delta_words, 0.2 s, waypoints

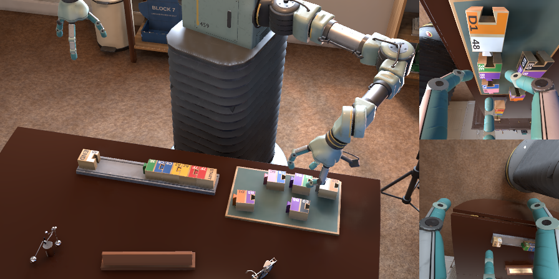R -413 970 1467, 0 100 0, 85 0 -52, 142, tips 0 -82 147, 71 41 147, -71 41 147. L 276 1157 1075, -40 91 11, 22 21 -95, 66, tips 0 41 146, 35 -21 147, -35 -20 147. Base. Camera 1238, 0 69 72, 100 0 0

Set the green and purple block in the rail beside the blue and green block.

R right 0 tipaway 0 L left 1 tipaway 0 open 1t500500500i501500500m500500500 B500500500
